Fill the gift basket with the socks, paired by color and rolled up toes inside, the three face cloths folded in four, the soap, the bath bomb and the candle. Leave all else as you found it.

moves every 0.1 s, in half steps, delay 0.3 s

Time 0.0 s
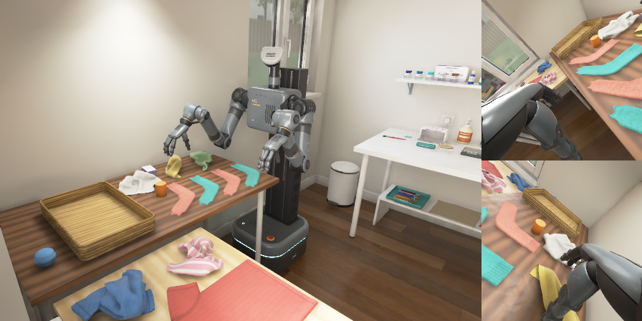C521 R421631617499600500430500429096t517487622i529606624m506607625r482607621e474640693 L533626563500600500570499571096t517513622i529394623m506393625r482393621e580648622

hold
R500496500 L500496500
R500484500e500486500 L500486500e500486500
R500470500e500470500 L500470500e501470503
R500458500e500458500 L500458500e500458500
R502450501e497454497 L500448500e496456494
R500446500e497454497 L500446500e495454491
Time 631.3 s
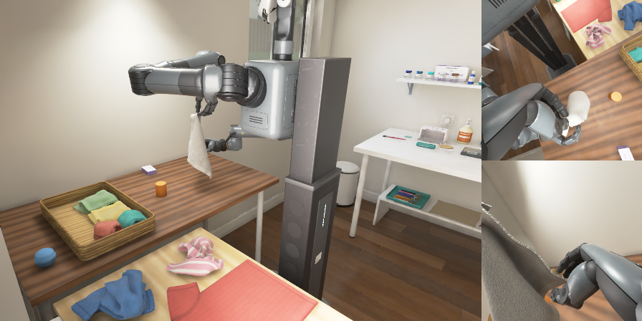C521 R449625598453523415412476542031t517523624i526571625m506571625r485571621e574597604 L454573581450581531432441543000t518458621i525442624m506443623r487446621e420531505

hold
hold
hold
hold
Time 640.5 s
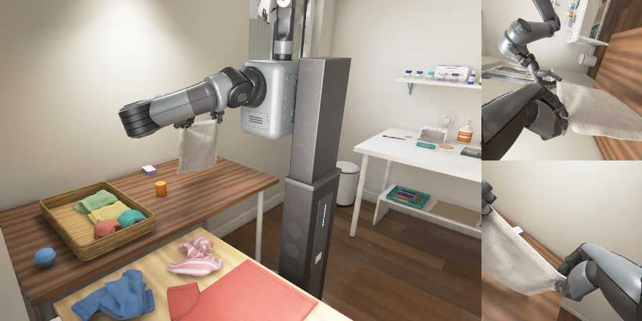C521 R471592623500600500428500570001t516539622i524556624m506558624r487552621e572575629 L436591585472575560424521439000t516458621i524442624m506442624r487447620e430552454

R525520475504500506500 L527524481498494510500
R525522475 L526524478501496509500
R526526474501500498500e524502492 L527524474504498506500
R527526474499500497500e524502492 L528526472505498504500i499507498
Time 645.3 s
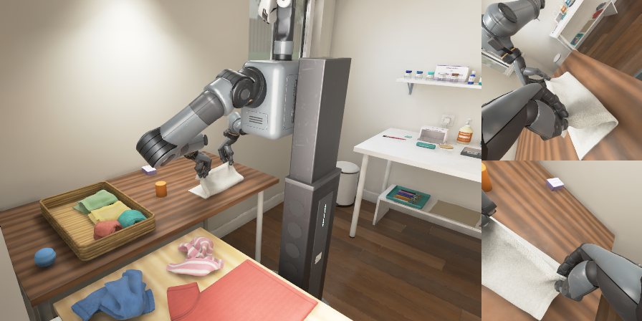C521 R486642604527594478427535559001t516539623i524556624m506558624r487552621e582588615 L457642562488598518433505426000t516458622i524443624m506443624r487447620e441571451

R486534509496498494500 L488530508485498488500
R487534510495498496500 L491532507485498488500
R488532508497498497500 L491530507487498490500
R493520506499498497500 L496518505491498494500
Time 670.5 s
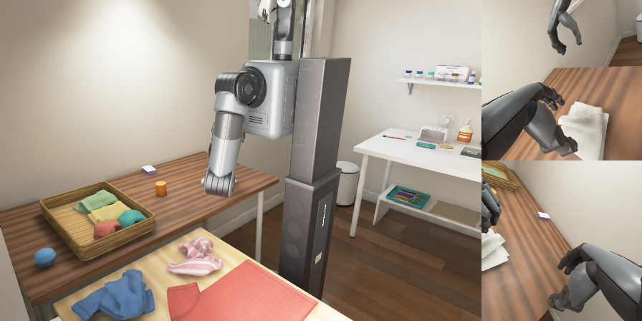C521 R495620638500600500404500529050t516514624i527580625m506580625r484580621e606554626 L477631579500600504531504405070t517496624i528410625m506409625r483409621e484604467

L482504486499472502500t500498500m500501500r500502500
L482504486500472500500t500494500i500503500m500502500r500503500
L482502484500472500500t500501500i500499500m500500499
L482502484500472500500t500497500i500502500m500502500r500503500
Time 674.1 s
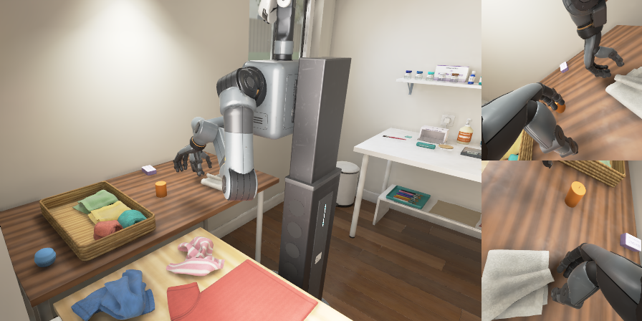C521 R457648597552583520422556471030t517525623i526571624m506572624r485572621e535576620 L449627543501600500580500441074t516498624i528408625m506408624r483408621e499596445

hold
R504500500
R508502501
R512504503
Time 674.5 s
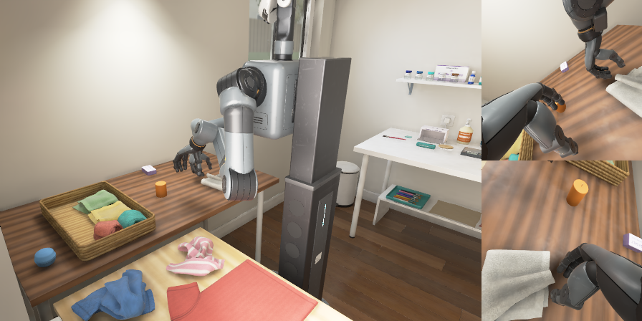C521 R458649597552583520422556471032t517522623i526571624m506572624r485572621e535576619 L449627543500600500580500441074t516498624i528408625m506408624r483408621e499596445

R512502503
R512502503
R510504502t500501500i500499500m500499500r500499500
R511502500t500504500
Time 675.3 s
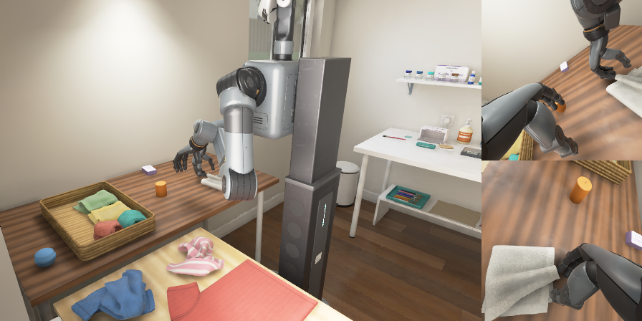C521 R461650597552583520422555471031t517523623i526571624m506571624r485571621e538577621 L449627542500600500580500441074t516498624i528408625m506408624r483408621e499596445

R509500499t500498500i500500501r500503500
R506500500t500496501
Rm500500499
hold
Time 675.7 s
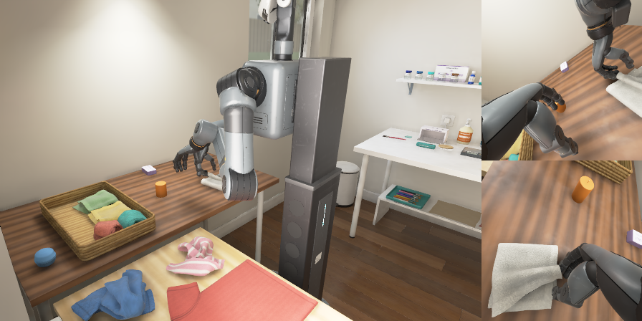C521 R464650597552583520422555471026t517527623i526570624m506570625r486567621e541577622 L449627542500600500580500441074t516498624i528408625m506408624r483408621e499596445

hold
R498502499t500502500i500498499m500499500r500499500
Rt500504499i500496499m500500501r501494500
R496502499t501508499i500495499m500499500
R496502499501500498500t500504500i500496500m500496500r500497500
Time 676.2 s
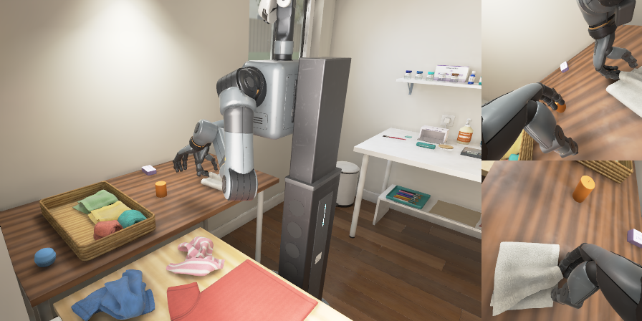C521 R465650598552583520422556471030t517524624i526570625m506570624r485570621e541577622 L449627542500600500580500441074t516498624i528408625m506408624r483408621e499596445

R496502499m500495500r500499500
R498502499t499502500i500497500m500495500r500497500
R498502499t499500500i500499500m500498500
R496502499t500504499i500498499r500495500
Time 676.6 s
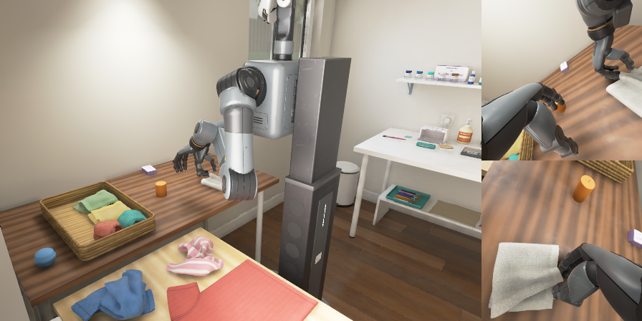C521 R464650597552583520423556471021t517530623i525565624m506569624r486565621e540577621 L449627542500600500580500441074t516498624i528408625m506408624r483408621e499596445

R496502499t500501500i500499500m500498500r500498500
R496502499i500501500m500499500r500497500
Rt501503499i500499500m500499499
R498502499t500503500i500497500m500496500r500497500
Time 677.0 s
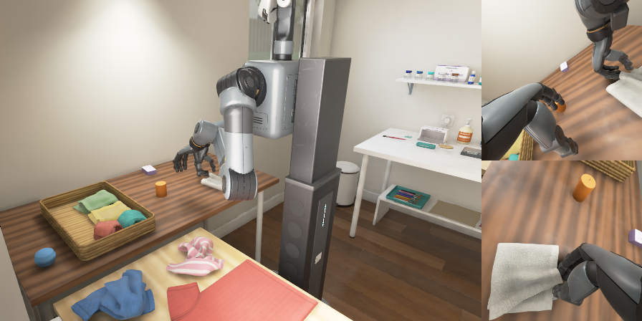C521 R463651597553583520423556471016t517531623i525562624m506565625r486561621e539577621 L449627542500600500580500441074t516498624i528408625m506408624r483408621e499596445

hold
R498500499t500502501i500497501m500496501r500498500
R498500499t500503500i500497500m500495500r500496500
Rt500503500i500496500m500495500r500495500
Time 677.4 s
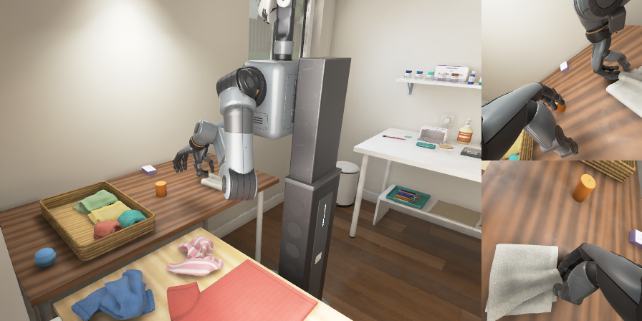C521 R463651597553583520423556471011t517534623i525561624m506562624r486558621e539577620 L449627542500600500580500441074t516498624i528408625m506408624r483408621e499596445

Rt500504500i500495500m500494500r500495500
Rm500495500r500495500
Rt500504500i500495500m500494500r500495500
Rt500505500i499494500m500494500r500496500
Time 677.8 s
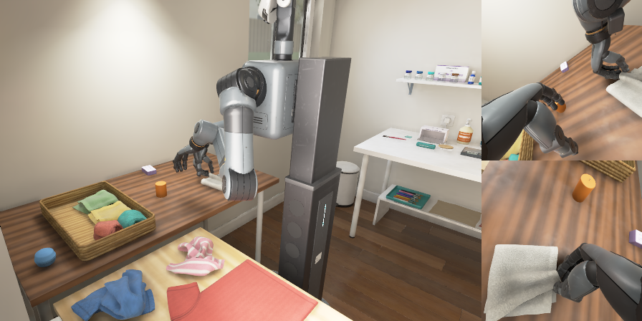C521 R462651597553583520423556471003t517537623i524557624m506556625r487554621e539577620 L449627542500600500580500441074t516498624i528408625m506408624r483408621e499596445

Rt500507500i499494499m500494499
Rt500505499i500496499m500496498
Rt501511497i499493498m500494497
Rt501516495i499490497m500494498
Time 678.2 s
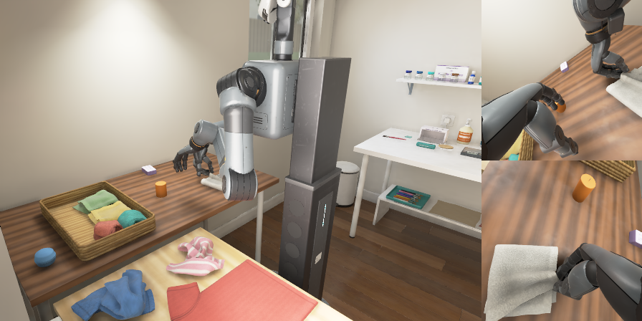C521 R462651597553583520423556471001t517536625i524554626m506552626r487549621e539577620 L449627542500600500580500441074t516498624i528408625m506408624r483408621e499596445

Rt502517494i499489496m500495498
hold
hold
hold
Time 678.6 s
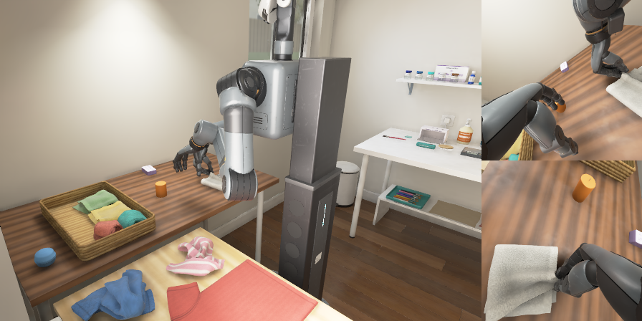C521 R462651597553583520423556471000t516538625i524553626m506547624r487548621e539577620 L449627542500600500580500441074t516498624i528408625m506408624r483408621e499596445

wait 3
R505498504500502500500
R508498507498504499500
R511496511498506499500
R511496511500506500500
R511498511500506500500
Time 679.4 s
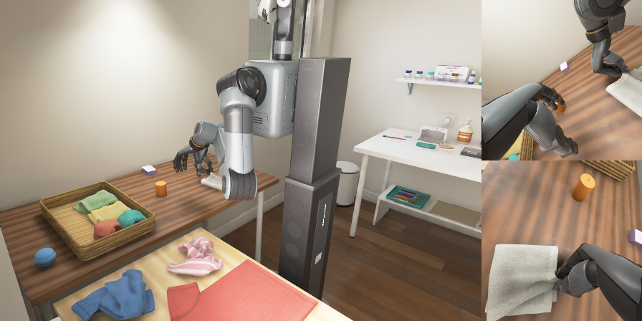C521 R463651597553583520422556471000t516539624i524553626m506546624r487548621e539577620 L449627542500600500580500441074t516498624i528408625m506408624r483408621e499596445

R510498508500506500500
R510498508500508500500
R510500508500508500500
R512502509501508498500
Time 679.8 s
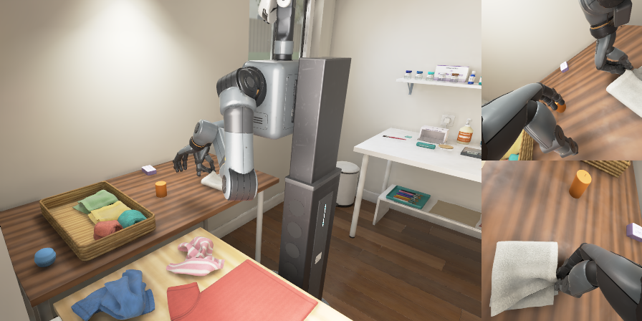C521 R465651599554583517421556475000t516539624i524553626m506546624r487548621e542577622 L449627542500600500580500441074t516498624i528408625m506408624r483408621e499596445

R512502509501508498500
R510502508501508498500
R510502508501508498500
R512502509501508498500
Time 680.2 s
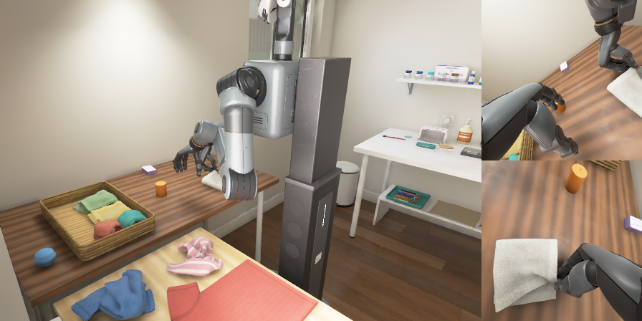C521 R468651601555582514420557480000t516539624i524553626m506546624r487548621e544577623 L449627542500600500580500441074t516498624i528408625m506408624r483408621e499596445

R513504510501508498500
R513504510501508498500
R513504510501508498500
R508502507501506498500
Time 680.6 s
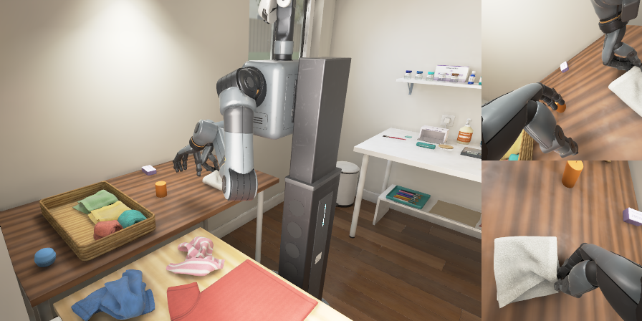C521 R470651603557582510420558485000t516539624i524553626m506546624r487548621e546578623 L449627542500600500580500441074t516498624i528408625m506408624r483408621e499596445

hold
hold
hold
R498496499499504502500
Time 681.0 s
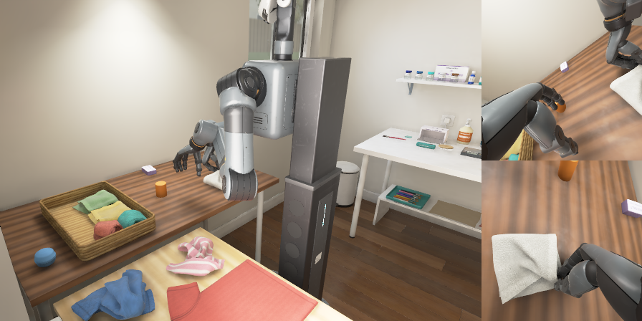C521 R472652605558581508420559489000t516539624i524553626m506546624r487548621e548578624 L449627542500600500580500441074t516498624i528408625m506408624r483408621e499596445

R497490501499510502500
R497486503499512502500e503492508
R497486503499512502500
R497488503500512504500
R497488503499514504500
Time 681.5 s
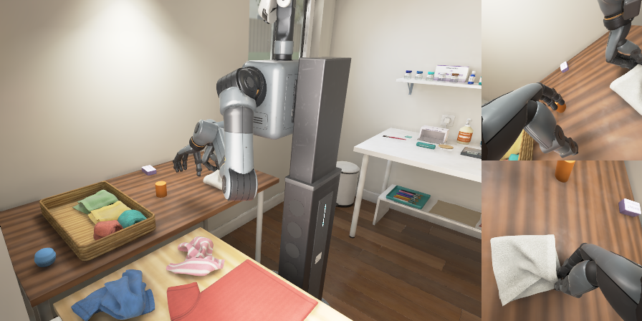C521 R472651604558581506419558492000t516539624i524553626m506546624r487548621e549578624 L449627542500600500580500441074t516498624i528408625m506408624r483408621e499596445

R496494505499516502500
R495502507500518500500
R495506507501518498500
R495506507501518498500
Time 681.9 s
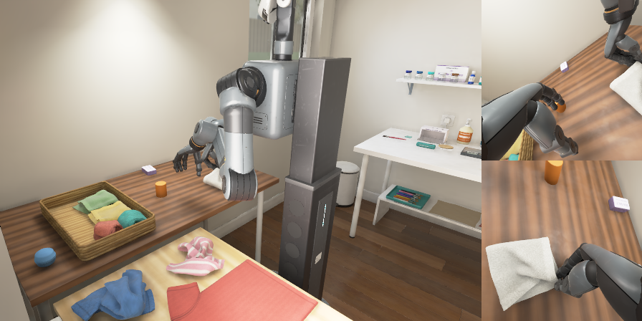C521 R471648605556583500417556499000t516539624i524553626m506546624r487548621e550577625 L449627542500600500580500441074t516498624i528408625m506408624r483408621e499596445

R498510506501514498500
R499512504499510497500
R499514504499508497500
R498514506500508496500
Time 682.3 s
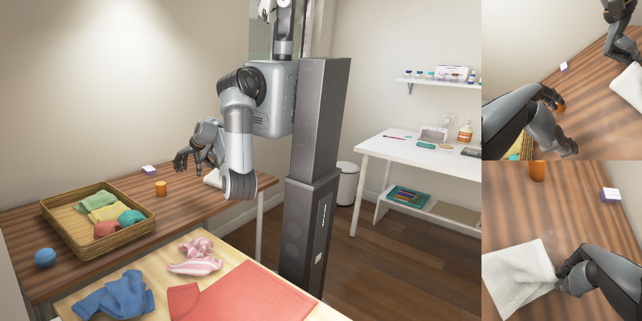C521 R470649606556582492418557511000t516539624i524553626m506546624r487548621e550578624 L449627542500600500580500441074t516498624i528408625m506408624r483408621e499596445

hold
R500502500500502500500
hold
hold
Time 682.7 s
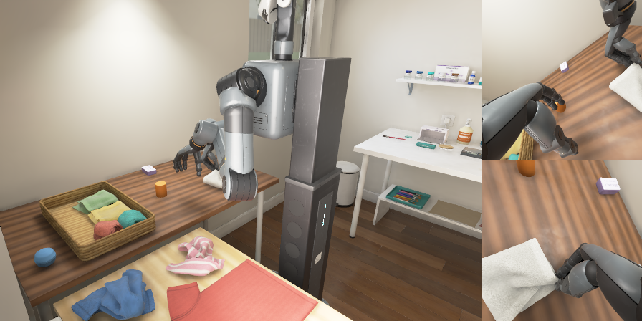C521 R470652607557581488421559516000t516539624i524553626m506546624r487548621e549579623 L449627542500600500580500441074t516498624i528408625m506408624r483408621e499596445

R499494504500504500500
R497490507500508500500
R496486509502510501500
R496488509503510499500
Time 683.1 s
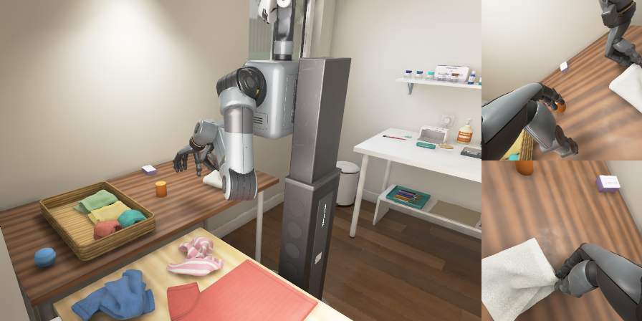C521 R470652607557581487421559517000t516539624i524553626m506546624r487548621e549579623 L449627542500600500580500441074t516498624i528408625m506408624r483408621e499596445

R497496507501508498500
R497506507499508497500
R497510507499508497500
R495508507499506497500
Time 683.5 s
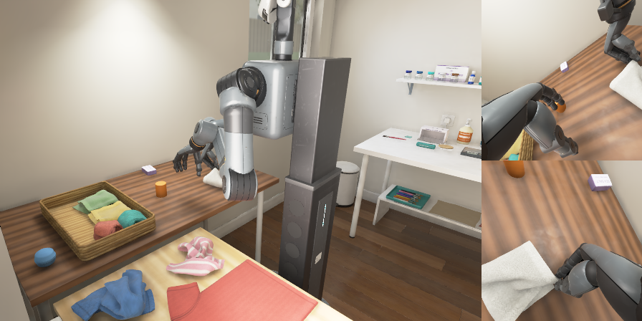C521 R469650609556581484422559523000t515539624i524553626m506546624r487548621e549578624 L449627542500600500580500441074t516498624i528408625m506408624r483408621e499596445

hold
hold
hold
Rt503514496i499490497m500499499r500501500
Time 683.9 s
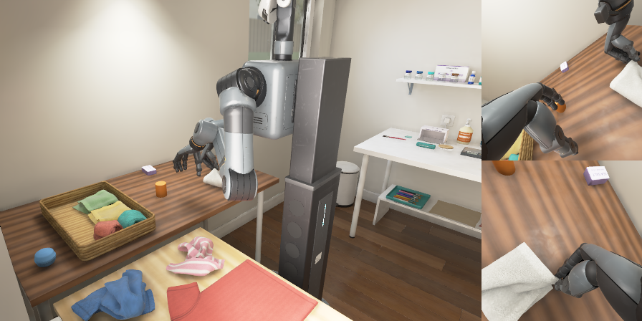C521 R468651610557580480425560526000t515539624i524553626m506546624r487548621e547579623 L449627542500600500580500441074t516498624i528408625m506408624r483408621e499596445

R502500501t502509498i499494498m500502500r500502500
R502498501t502499499i500504499m500510500r499508500
Rt501503499i500502500m500505500r500504500
Rt502496499i501506499m500509501r499508500
R502498501499500502500t502498499i500502498m500505501r500503500
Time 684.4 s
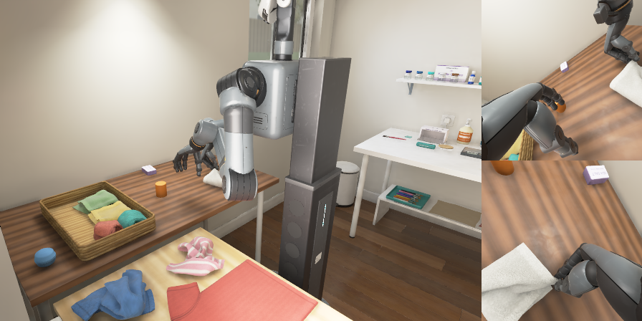C521 R468651610557580480425560526000t515538625i524553626m506548624r487549621e548579623 L449627542500600500580500441074t516498624i528408625m506408624r483408621e499596445

Rt502492499i501507497m500511500r499507500
R502498501t500497500i500502499m500503500r500502500
R499496504502500501500t499493501i501506501m500506500r499507500
R497496507501500503500m500504500r499506500
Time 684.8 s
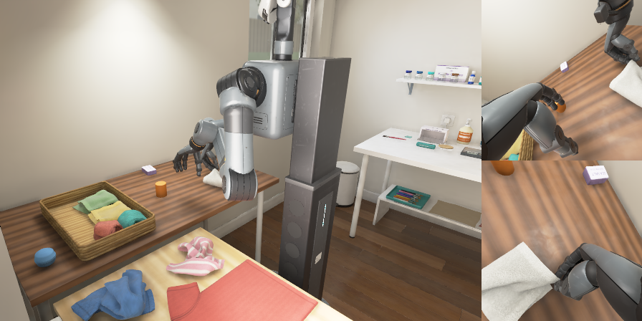C521 R468651610556580480424560526004t517537623i524558624m506557625r487557621e548579623 L449627542500600500580500441074t516498624i528408625m506408624r483408621e499596445

R494496510501500503500t500491500i501509501m500509500r499510500
R495498513501500503500t500498500i500502500m500502500r500502500
R494496510501500503500t500494500i501505500m500505500r500505500
R495494513502500505500t500498500i500501500m500501500r500502500
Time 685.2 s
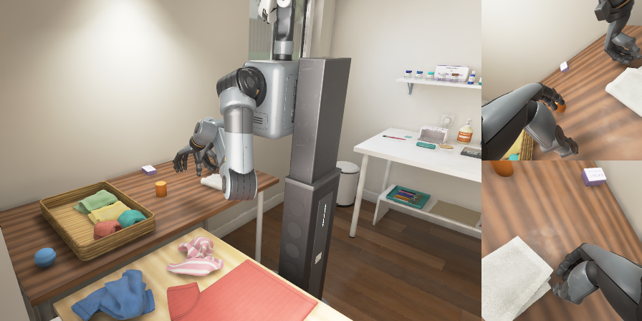C521 R468650611556581481424559526016t517531624i525563624m506563624r486563621e548579623 L449627542500600500580500441074t516498624i528408625m506408624r483408621e499596445

R498480523505500515500t500493500i501507500m500507500r499507500
R500466532508498524500t500498500i500502500m500502500r500502500
R502458537509498527500t500493500i501506500m500506500r499506500
R504458538509498527500t500498500i500501500m500502500r500502500
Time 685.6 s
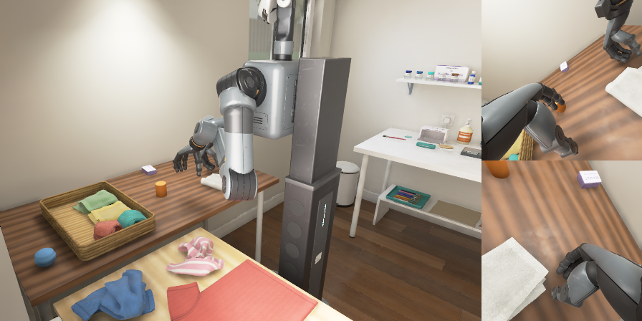C521 R467649614554582482422557527027t517525624i525569625m506569624r485569621e549578624 L449627542500600500580500441074t516498624i528408625m506408624r483408621e499596445

R515462534508498524500t500495500i500505500m500505500r500505500
R527464530506498522500t500498500i500502500m500502500r500501500
R532464528507498520500t500496500i500504500m500503500r500503500
R533466526505498519500t500498500i500502500e565474510
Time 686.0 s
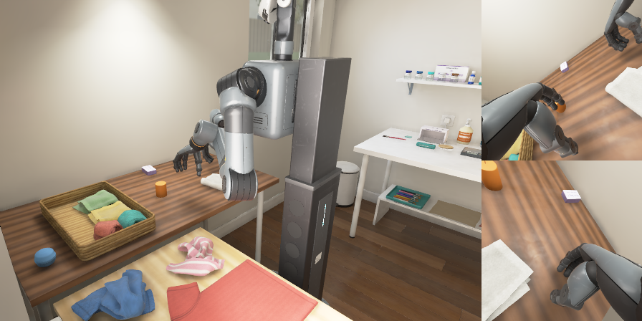C521 R466641622537592488413539529038t517520624i526574625m506574625r485574621e559576628 L449627543500600500580500441074t516498624i528408625m506408624r483408621e499596445

R533466526505498519500t500497500i500503500m500503500r500503500
R532466528505498519500
R532468528505498519500t500497500i500502500m500502500r500502500
R531468525506498517500t500498500
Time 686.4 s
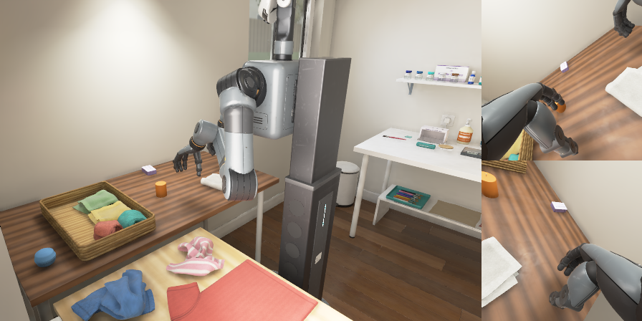C521 R472634628522597493407523529044t517517624i526577625m506577625r485577621e574571630 L449627542501600500580500441074t516498624i528408625m506408624r483408621e499596445

R519480516505500510500r500501500
hold
hold
R498500499
